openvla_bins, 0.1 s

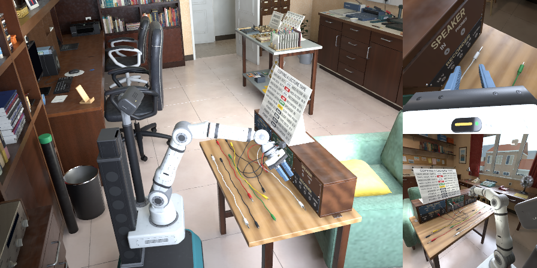R 408 198 1689, 57 82 -4, -63 40 -67, 37. Camera 1862, -7 -88 -47

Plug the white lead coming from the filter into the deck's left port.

135 142 123 126 135 128 87
